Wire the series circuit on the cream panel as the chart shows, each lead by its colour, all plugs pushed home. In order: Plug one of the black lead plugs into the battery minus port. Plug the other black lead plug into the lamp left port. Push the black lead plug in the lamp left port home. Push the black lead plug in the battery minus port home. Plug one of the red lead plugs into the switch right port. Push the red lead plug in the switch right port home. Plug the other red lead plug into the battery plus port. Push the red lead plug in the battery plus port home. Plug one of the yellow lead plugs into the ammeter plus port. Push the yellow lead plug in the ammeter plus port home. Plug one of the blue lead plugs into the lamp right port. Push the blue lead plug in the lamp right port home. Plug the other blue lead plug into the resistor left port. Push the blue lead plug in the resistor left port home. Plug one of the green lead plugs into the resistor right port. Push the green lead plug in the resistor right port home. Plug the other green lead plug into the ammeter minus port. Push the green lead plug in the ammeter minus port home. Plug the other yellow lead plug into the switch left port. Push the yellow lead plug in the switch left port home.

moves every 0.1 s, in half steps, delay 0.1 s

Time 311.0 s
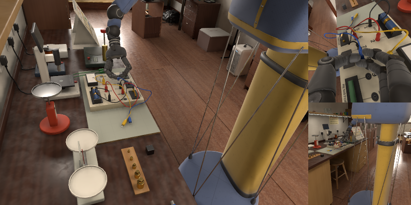C536 R471655499522570432404526496000t500491659i515515664m485500658e515523619

R508478500559470525500t500512493i500479486e439462452
R511480501564468530500t500513492i500478485m500493495e429460439
R514482505563468532500t500515491i500477484m500492495e426464429
R514486505560466535500t500515490m500492494e423470416
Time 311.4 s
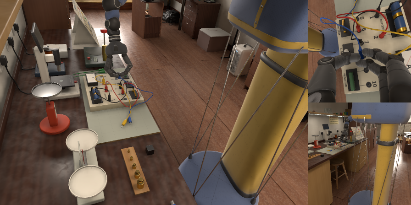C536 R472652501517593469402512484000t500491659i515515664m485500658e502515609

R514492506559466540500i500476483e421478403
R516498506556466545500e419482386
R516502504553468548500e421494371
R516506506551468548500
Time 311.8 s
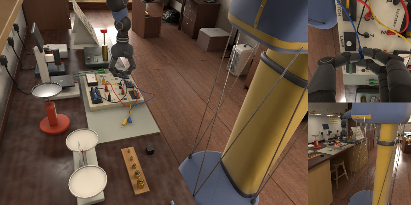C536 R474651503491599507408494462000t500491659i515515664m485500658e487512588

R516512506544470548500
R517518508538474546500
R510520506523484531500
R503522503513492515500
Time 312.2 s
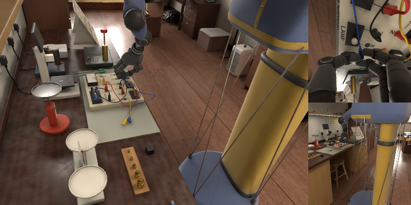C536 R476654505458586527422480441000t500491659i515515664m485500658e478519564

R500524506505498505500t500514492m500493495
R501520502t500512493i500478484
R499510498t500509496i500480487m500496498
R501506498t500507497i500481488m500497498
